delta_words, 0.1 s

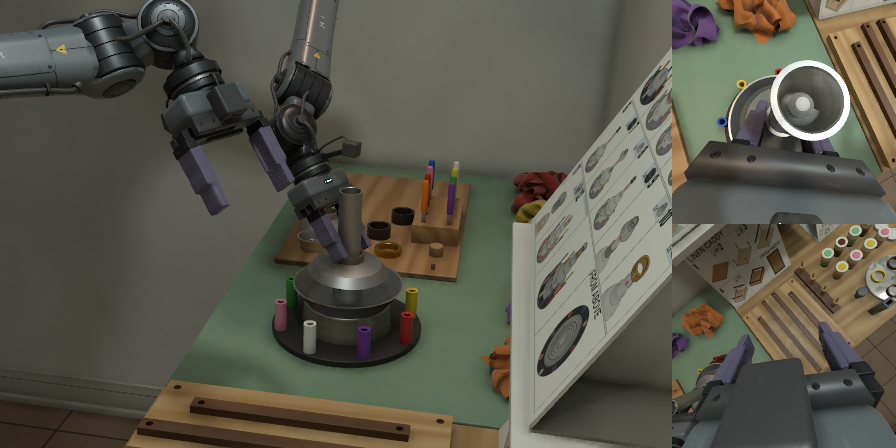R -90 364 950, 49 77 -42, -65 0 -76, 94. L 36 577 1259, 48 78 -41, -65 -1 -76, 47. Camera 1561, 1 39 92, 100 -2 0

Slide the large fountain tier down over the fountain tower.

R right 0 L tipaway 0 open 17
